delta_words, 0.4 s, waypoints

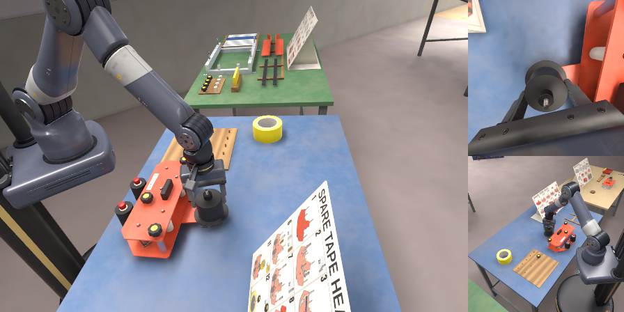R -122 555 533, 0 100 0, -99 0 -13, 72. Base. Camera 625, -6 61 79, 100 9 0

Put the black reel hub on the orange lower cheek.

R right 0 open 12 B500500500
